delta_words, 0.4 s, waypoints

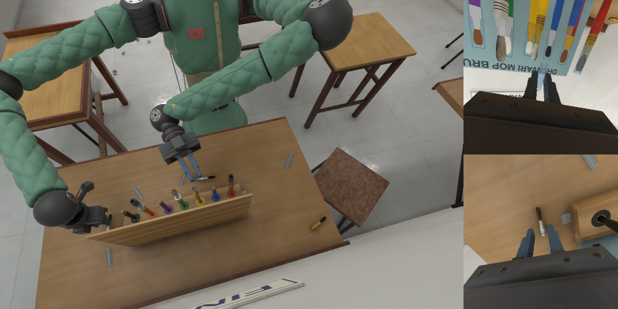R -437 753 128, 0 100 0, 99 0 14, 26. L -106 576 228, 49 11 -86, 87 -2 49, 13. Base. Camera 807, 0 89 45, 100 0 0

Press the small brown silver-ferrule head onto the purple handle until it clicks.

R right 0 L left 10 up 8 near 21 tipnear 6 tipright 2 close 2 B500500500
